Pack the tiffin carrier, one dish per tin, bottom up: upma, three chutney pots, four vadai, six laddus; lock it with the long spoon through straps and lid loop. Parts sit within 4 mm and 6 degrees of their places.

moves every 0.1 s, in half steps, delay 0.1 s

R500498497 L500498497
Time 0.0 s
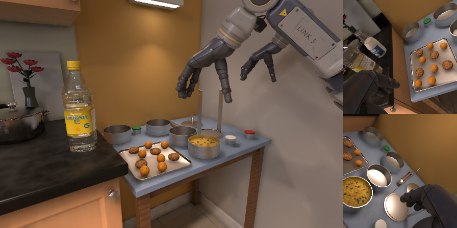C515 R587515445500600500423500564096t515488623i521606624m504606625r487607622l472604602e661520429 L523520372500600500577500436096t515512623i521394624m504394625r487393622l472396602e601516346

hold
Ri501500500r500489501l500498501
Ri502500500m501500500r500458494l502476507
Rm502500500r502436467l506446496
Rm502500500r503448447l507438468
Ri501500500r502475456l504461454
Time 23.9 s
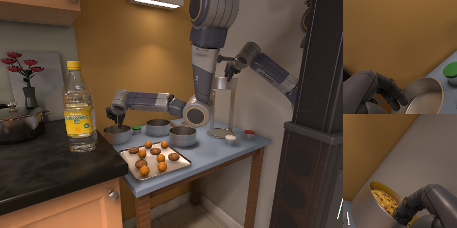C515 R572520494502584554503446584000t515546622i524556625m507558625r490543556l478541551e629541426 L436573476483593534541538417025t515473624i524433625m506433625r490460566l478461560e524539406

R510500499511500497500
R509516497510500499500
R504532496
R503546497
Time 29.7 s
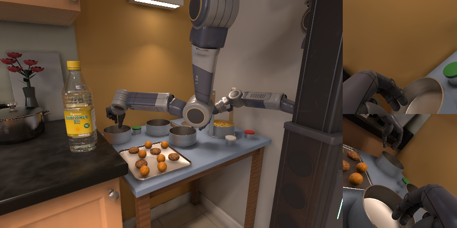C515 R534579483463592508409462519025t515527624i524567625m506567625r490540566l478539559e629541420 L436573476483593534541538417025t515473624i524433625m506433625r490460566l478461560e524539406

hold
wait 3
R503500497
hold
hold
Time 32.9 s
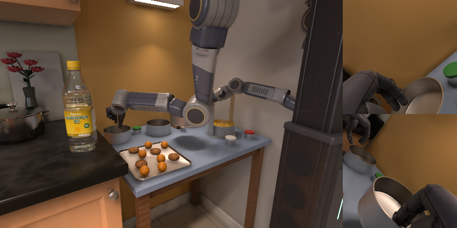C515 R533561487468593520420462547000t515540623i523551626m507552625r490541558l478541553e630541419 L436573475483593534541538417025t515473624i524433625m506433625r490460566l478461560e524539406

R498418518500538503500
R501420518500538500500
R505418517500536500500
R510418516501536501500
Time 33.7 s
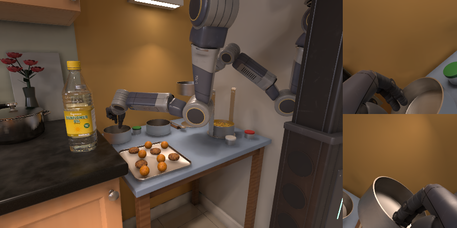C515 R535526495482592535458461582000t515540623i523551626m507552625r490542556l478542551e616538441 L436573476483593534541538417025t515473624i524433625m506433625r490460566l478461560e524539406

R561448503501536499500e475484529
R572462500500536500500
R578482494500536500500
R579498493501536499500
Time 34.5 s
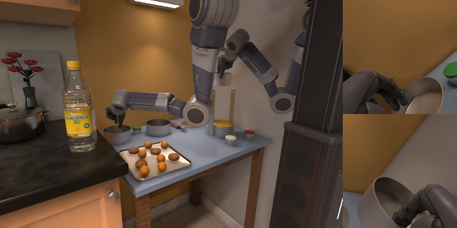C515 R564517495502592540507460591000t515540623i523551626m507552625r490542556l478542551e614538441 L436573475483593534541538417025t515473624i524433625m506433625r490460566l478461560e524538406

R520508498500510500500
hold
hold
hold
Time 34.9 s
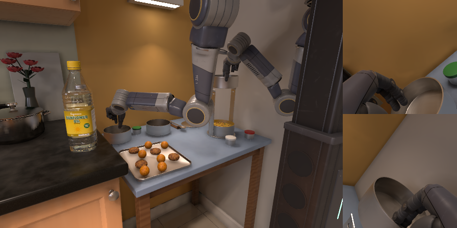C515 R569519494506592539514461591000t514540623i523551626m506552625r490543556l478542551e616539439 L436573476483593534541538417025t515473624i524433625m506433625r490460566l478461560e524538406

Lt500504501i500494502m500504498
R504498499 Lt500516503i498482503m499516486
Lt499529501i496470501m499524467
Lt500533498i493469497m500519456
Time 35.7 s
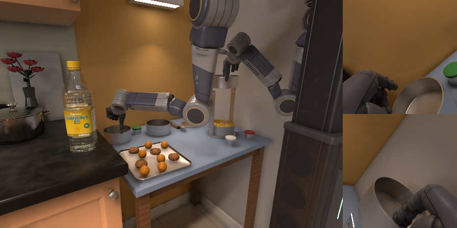C515 R570519494506592539514461591000t514540623i523551626m506552625r489543556l478542551e616539439 L436573476483593534541538417071t515511623i516395624m506456576r490460566l478461560e524538406

R501500499 Lt500497501i500503501
R504506504 Lt500488501i500512502
R508514509497500503500 Lt500485501i500517501
R508522506 Lt500487500i500513500
R504532499 Lt500495501i500505501m500500499r500500499l501500499
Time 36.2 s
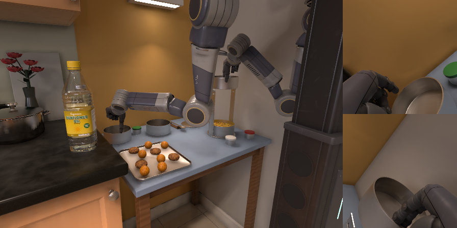C515 R570521495505592538514462591000t514540623i523551626m506552625r489543556l478542551e617539438 L436573475483593534541538417055t515502625i515406626m506457575r490460566l478461560e524538406

R501546499 Lt501475499i501524499m500500497r500500497l501500498
R501556499500500500500 Lt500498500i500501500m501500500r500500499l501500500
R501570499499500499500 Lt500502499m500500501r500500501l500500501
R501582499499500499500 Ll500500501
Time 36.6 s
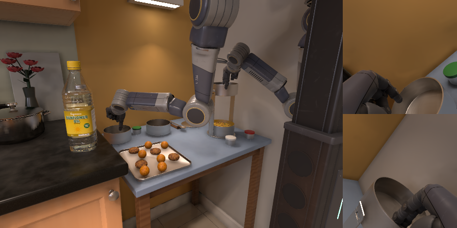C515 R570531496505593537515462592000t514540623i523551626m506552625r489543556l478542551e623541431 L436573475483593534541538417028t515484625i516424626m506457573r490460565l479461559e524538406

R503588497499500499500
R503588497499500499500
R501588499499500499500
R501584499497500500500
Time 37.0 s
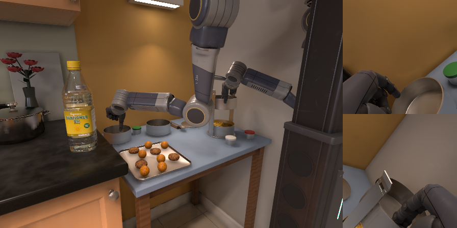C515 R570550496506593535514464592000t514540623i523551626m506552625r489543556l478542551e630541421 L436573475483593534541538417045t515494624i515412625m506456574r490460566l479461560e524538406

R501572499
R501556499499500499500
R503536497
R501522499
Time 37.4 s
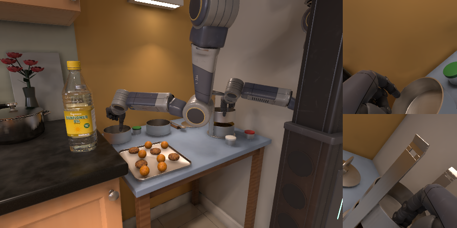C515 R570567496507594534514466593000t514540623i523551626m506552625r489543556l478542551e633541417 L436573476483593534541538417045t515494624i515412625m506456574r490460566l479461560e524538406

R501512501
R499506504501500501500
R500506500
R503508494t509546468i492472483m497473480
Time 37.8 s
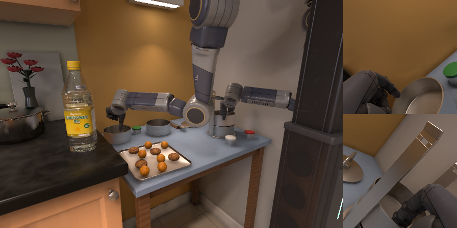C515 R570570496507594534514466593000t514540623i523551626m506552625r489543556l478542551e633541417 L436572476483593534541538417045t515494624i515412625m506456574r490460566l479461560e524538406

R504506496
R503502497
hold
hold
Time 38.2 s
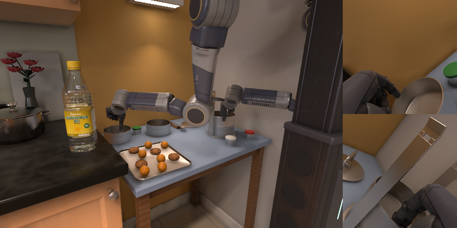C515 R570572496507594534514466593000t515539623i524551625m506552625r489543556l478542551e633541416 L436572475483593534541538417045t515494624i515412625m506456574r490460566l479461560e524538406

Rt507537479i494479489m498479486
Rt502514495i498492497m499492496
Rt500499500i500501500m500501500
R503498500501500499500t500498500i500502500m500502500
Rt500498499i500503499m500503499
R501496499t500497499i500504499m500504499
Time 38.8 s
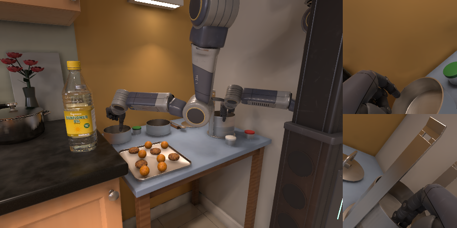C515 R570572496507594534514465593002t515537624i524553626m506554626r489543556l478542551e633541416 L436573475483593534541538417045t515494624i515412625m506456574r490460566l479461560e524538406

R503476497499500501500t500489500i500515500m500513500r500499504l501498504
R503452497497504503500i500513500r500499503l500499503
R507438504494514506500t500494501i500509500r500498507l501498506
R513434507488524511500r500499504l500499503
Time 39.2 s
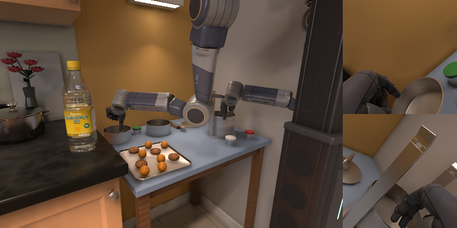C515 R571567496507594533515466593022t514528623i524565625m506564625r490542559l478540553e633541417 L436572475483593534541538417045t515494624i515412625m506456574r490460566l479461560e524538406

R524436513486530514500l500500503
R538442519486532514500r500500502l500500502
R553454521486534514500
R565468521484534515500r500500502
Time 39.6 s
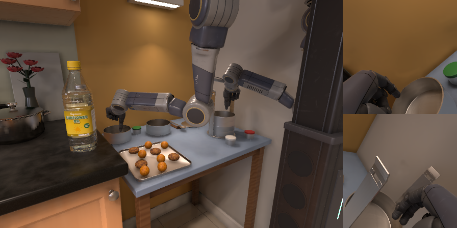C515 R575553498504597523537477590025t515527624i524567625m506567625r490541563l478540557e627541426 L436573476483593534541538417045t515494624i515412625m506456574r490460566l479461560e524538406

R572486517487532515500r500500502l501500501
R576500513488532514500l501500501
R576516504486534514500
R574524499486534514500r500500501
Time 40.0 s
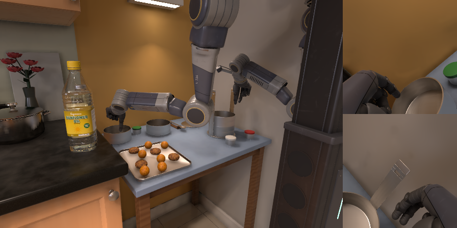C515 R590550502497599513560492579025t515527624i524567625m506567625r490541565l478539559e626541428 L436573476483593534541538417045t515494624i515412625m506456574r490460566l479461560e524538406

R567532491488532514500
R561536486490532513500
R550530485491524508500
R536522488494516506500
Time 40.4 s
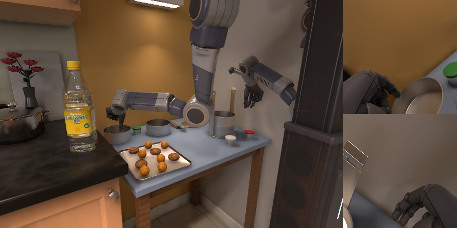C515 R604556500488599505578507562025t515527624i524567625m506567625r490541566l479539559e627541423 L437573476483593534541538417045t515494624i515412625m506456574r490460566l479461560e524538406

R519512493497508503500
hold
hold
hold
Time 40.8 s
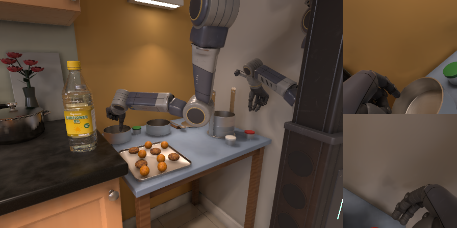C515 R609560499486599503582510556025t515527624i524567625m506567625r490541566l479539559e628541420 L437572476483593534541538417045t515494624i515412625m506456574r490460566l479461560e524538406

Rt501499501i500502501m500499500
Rt500491502i498511503m499491494
Rt500477502i496525502m499481478
Rt500467499i493532498m499480462
Rt500470497i494527496m499488460
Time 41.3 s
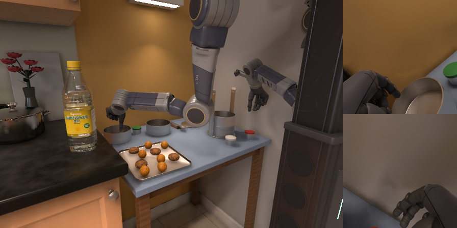C515 R609559499486599503582510556035t515518626i522579628m506557617r490541566l479539559e628541421 L437572476483593534541538417045t515494624i515412625m506456574r490460566l479461560e524538406

Ri498516497m501495473
Ri497506498m501498488
Rm501499495
hold
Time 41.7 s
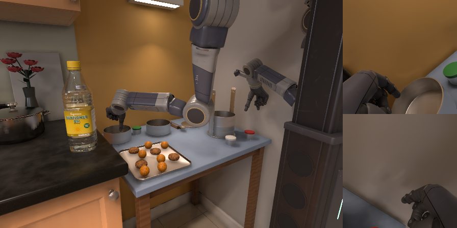C515 R609559499486599503582510556071t515489623i517605624m506544577r490541566l479539559e628541421 L437572476483593534541538417045t515494624i515412625m506456574r490460566l479461560e524538406

hold
Rm500500499
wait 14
R501516499t501508501i500497501
R501532499t501516501i500488501
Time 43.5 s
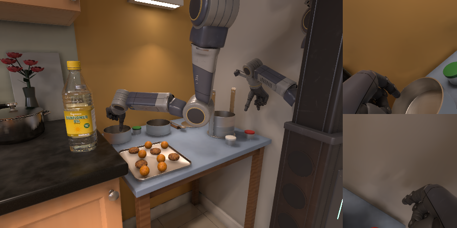C515 R609559499486599503582510556071t515488623i515604624m506544574r490541566l479539559e628541421 L437572476483593534541538417045t515494624i515412625m506456574r490460566l479461560e524538406

R501540499t500515501i500488501
R500542497500502500500t500506500i500489500
R500548497t500504500i500497500
R500554497t500505500i500497500
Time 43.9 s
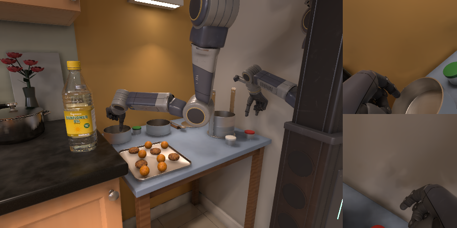C515 R609568499486599503583510555049t515503624i515591626m506544574r490541566l479539559e629541417 L437572475483593534541538417045t515494624i515412625m506456574r490460566l479461560e524538406

R501548499t500513500i500491500m500500498r500500498l500500499
R501540499t500504500i500497500m500499500r500499500l500499500
R501532499t500497500i500501500m500500501l500500501
R501526499m500500501r500500501
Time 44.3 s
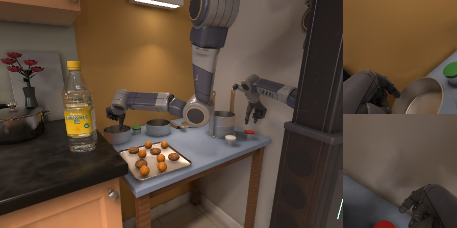C515 R609578499486599503583510555037t515512624i515584626m506544573r490540565l478539559e630541414 L437572476483593534541538417045t515494624i515412625m506456574r490460566l479461560e524538406

R501514499
hold
hold
R499524496t500505500i500497500
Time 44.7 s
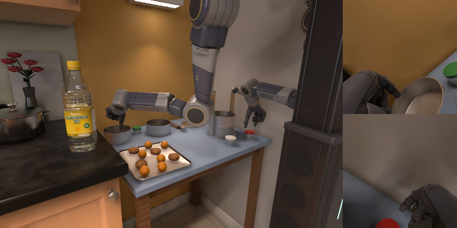C515 R609582499486599503583510555045t515506624i515588626m506544574r490540566l478539560e631541413 L437572476483593534541538417045t515494624i515412625m506456574r490460566l479461560e524538406

R496548496500500503500i500496500
R497546497t500505500
R501532499t500504500i500496500
R501518499t500504500i500496500
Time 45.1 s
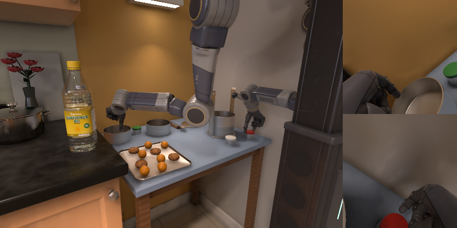C515 R608590498485599503583511555039t515510624i515585626m506544574r490540566l478539560e631541412 L437572476483593534541538417045t515494624i515412625m506456574r490460566l479461560e524538406

Ri500496500
Rt500503500i500496500
R501498499t500503500i500495500
Rt500503500i500495500
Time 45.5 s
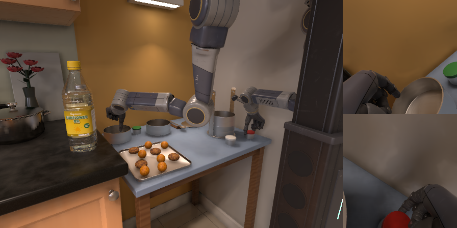C515 R608592498485599503583511555033t515514624i515580626m506544574r490540566l478539560e631541412 L437572476483593534541538417045t515494624i515412625m506456574r490460566l479461560e524538406

Rt500499500i500499500
Rt500504499i500496499m500500499r500500499l501500499
R501496499t501509499i501492499m500500497r500500497l501500497
R501486499
R500474500500496500500t500510499i500491499m500500497r500500497l501500497
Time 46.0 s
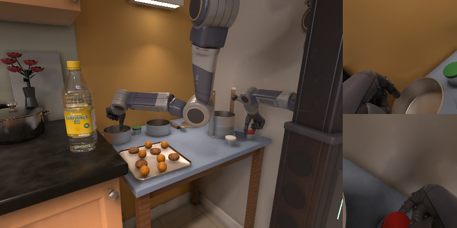C515 R608592498485599503583511555031t515515624i515578625m506544573r490540565l479539559e631541412 L437572476483593534541538417045t515494624i515412625m506456574r490460566l479461560e524538406

R500462500501486499500i500491499m500500497r500500497l501500497
R499452501501476499500t500509499m500500497
R497446503500468500500m500500497r500500497l500500498
R496440504499464501500m500500497r500501497l500500498
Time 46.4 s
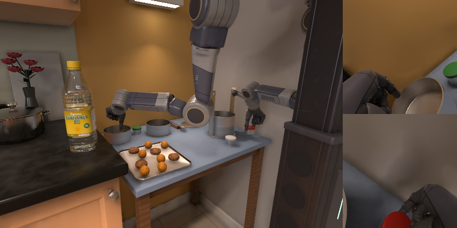C515 R608584499485599502577510563030t515516624i515578625m506544569r490540561l479539555e631540411 L437573476483593534541538417045t515494624i515412625m506456574r490460566l479461560e524538406

R494438506500462500500
R494438506500462500500m500500497r500501497l500501498
R494436506500462500500
R494436506500462500500m500500497r500501498l500501498
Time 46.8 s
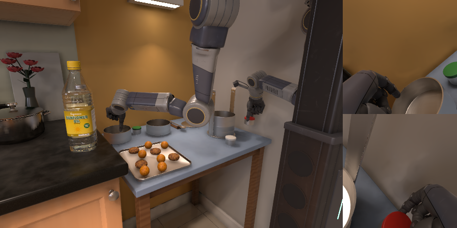C515 R606571500485599497556511582030t515516624i515578625m506544566r490541558l479540553e631540411 L437572476483593534541538417045t515494624i515412625m506456574r490460566l479461560e524538406

R496438504500462500500
R494438506500462500500
R491438505500462500500m500501499r499502499l500501499
R490436504500460500500
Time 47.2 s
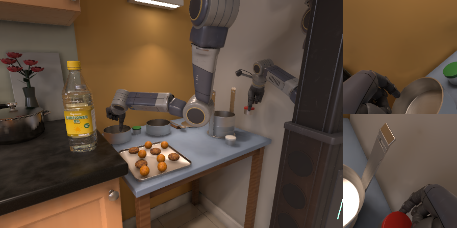C515 R605557501487599493531511595030t515516624i515578625m506544563r490542556l478541551e629541415 L437572476483593534541538417045t515494624i515412625m506456574r490460566l479461560e524538406

R489438505500460500500
R486440505500462500500
R480440505500462500500
R477442505500462500500
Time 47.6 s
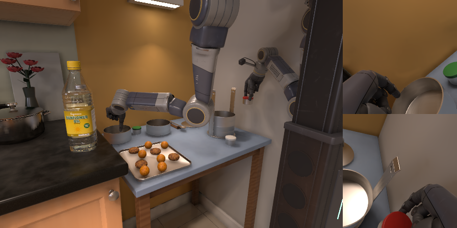C515 R602544502490599489501511599031t515516624i515578625m506545563r490543556l478542551e626541426 L437572476483593534541538417045t515494624i515412625m506456574r490460566l479461560e524538406

R469448505500462500500
R459454503499462501500
R449468502499462501500
R443482502500462500500
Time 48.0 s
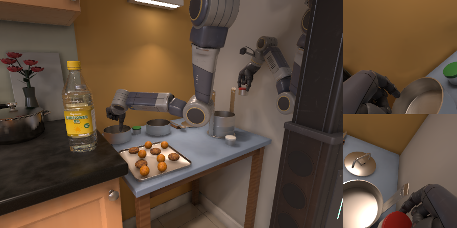C515 R595532504493599487473511596031t515516624i515578625m506545563r490543556l478542551e622539441 L437572476483593534541538417045t515494624i515412625m506456574r490460566l479461560e524538406

R441498502500462500500
R442512500501462501500e500494517
R449528499501462501500
R460540499501464501500
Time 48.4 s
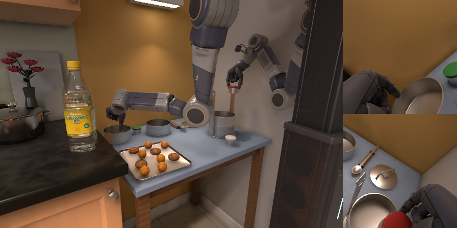C515 R582532504498599485446511583031t515516624i515578625m506545563r490543556l478542551e621537447 L436573476483593534541538417045t515494624i515412625m506456574r490460566l479461560e524538406

R470552498499462501500
R480558497499462501500
R487560496501462501500
R490560496501464501500
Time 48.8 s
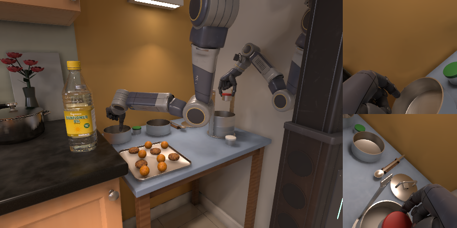C515 R575543504502599484424512564031t515516624i515578625m506545563r490543556l478542551e622538445 L437572476483593534541538417045t515494624i515412625m506456574r490460566l479461560e524539406

R493560496501464501500
R494556497501464501500
R497544497500472500500
R501530499500482500500
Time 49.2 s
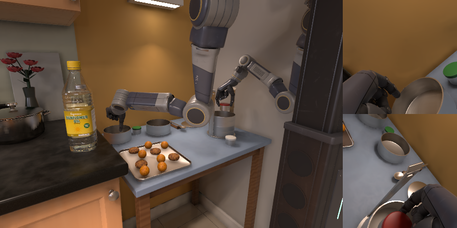C515 R573556504505599486409511541031t515516624i515578625m506545563r490543556l478542551e623539442 L437572475483593534541538417045t515494624i515412625m506456574r490460566l479461560e524539406

R501514499501490501500
hold
hold
hold
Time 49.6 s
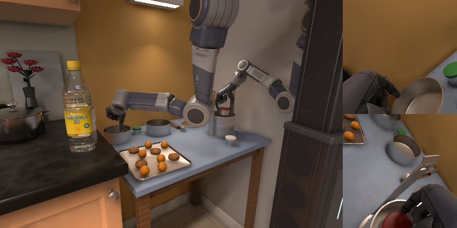C515 R573560504506599487406510532031t515516624i515578625m506545563r490543556l478542551e623539442 L437572476483593534541538417045t515494624i515412625m506456574r490460566l479461560e524539406

hold
R501522501
R503546503
R503554500
R501550499501500499500
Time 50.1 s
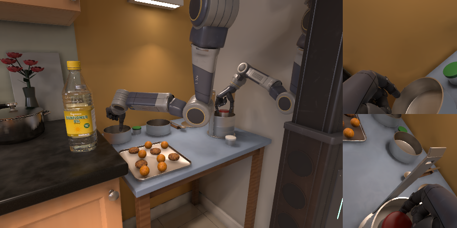C515 R573565504506599486406510532031t515516624i515578625m506545563r490543556l478542551e624539440 L436573476483593534541538417045t515494624i515412625m506456574r490460566l479461560e524539406

R501538499
R501524499500500500500
R501512499
hold
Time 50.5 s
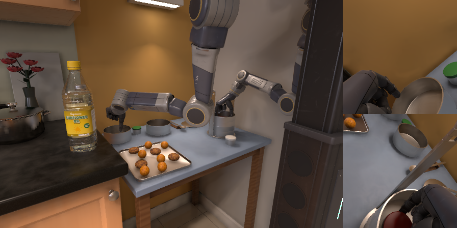C515 R573574504507599486406511532031t515516624i515578625m506545563r490543556l478542551e624540438 L437572476483593534541538417045t515494624i515412625m506456574r490460566l479461560e524539406

Rt499509499
hold
Rt499507499i501493499
Rt501502500i501498500
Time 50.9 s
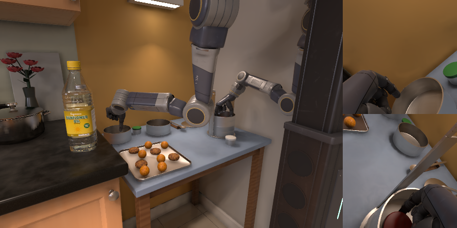C515 R573575505507599486406511532031t514516624i515578625m506545563r490543556l478542551e624540438 L437572476483593534541538417045t515494624i515412625m506456574r490460566l479461560e524539406

Rt501499500i500501500
Rt501498500i499502500
R501494499t501497500i500503500
R501474499t501496500i500504500
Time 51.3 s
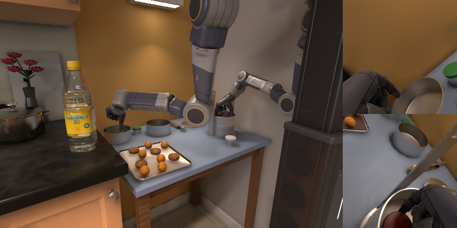C515 R573575505507599486406511532033t514514624i515579625m506545563r490543556l478542551e624540438 L437573476483593534541538417045t515494624i515412625m506456574r490460566l479461560e524539406

R501452499t500492500i500508500m500499505r500498504l500499504
R504438496501506496500t500493500i500507500m500499506r500499504l500499503
R511434492504512493500m500500506r500498507l501498506
R524436479507522490500m500500506r500500504l501499502
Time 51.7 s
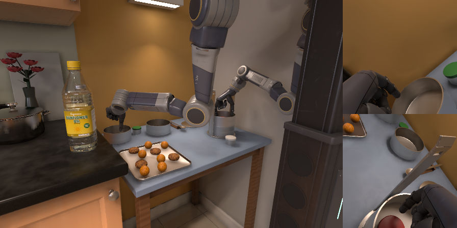C515 R573566504508599487407512534043t515507624i515587625m506544566r490542559l478541553e624539440 L437572476483593534541538417045t515494624i515412625m506456574r490460566l479461560e524539406

R539438468512530486500m500500506r500500504l501498503
R547440460513532485500r500500502l501499503
R549446453512532483500r500500502
R541458441510532485500r500500502
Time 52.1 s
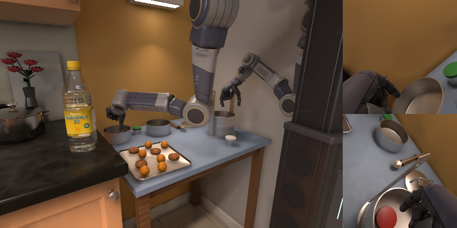C515 R581552499515599493417516553046t515505624i515588625m506544573r490541564l479539557e625540435 L437572476483593534541538417045t515494624i515412625m506456574r490460566l479461560e524539406

R527470430512532486500l500500501
R509490420513534485500r500499501
R492510416513534485500
R479528423514532486500
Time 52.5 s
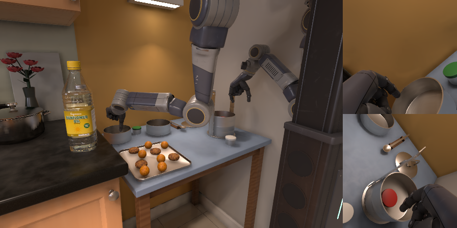C515 R587545484524597497435518574046t515505624i515588625m506544574r490541566l479539559e628542423 L437573476483593534541538417045t515494624i515412625m506456574r490460566l479461560e524539406

R473544434514532486500
R471562458513534488500
R473574484514534489500
R476578509516532488500
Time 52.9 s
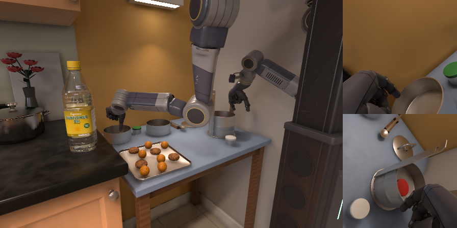C515 R582555471534594500458515589046t515505624i515588625m506544574r490540566l478538559e634541414 L437572475483593534541538417045t515494624i515412625m506456574r490460566l479461560e524539406

R480578525517532489500
R484578529517532489500
R485574525516530490500
R490560518513522493500
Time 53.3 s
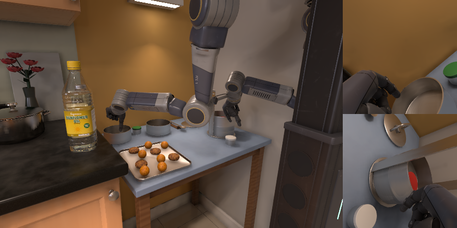C515 R577572475543590502482506598046t515505624i515588625m506544574r490540566l478538559e631541420 L436573476483593534541538417045t515494624i515412625m506456574r490460566l479461560e524539406

R497544508509514495500
R500524503
hold
hold
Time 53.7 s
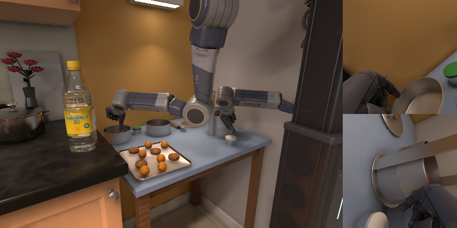C515 R576582478547588503494500600046t515505624i515588625m506544574r490540566l478538559e628541425 L436573476483593534541538417045t515494624i515412625m506456574r490460566l479461560e524539406

hold
R500524497t500505500i500495500
R499548496
R500546494t500505500i500495500
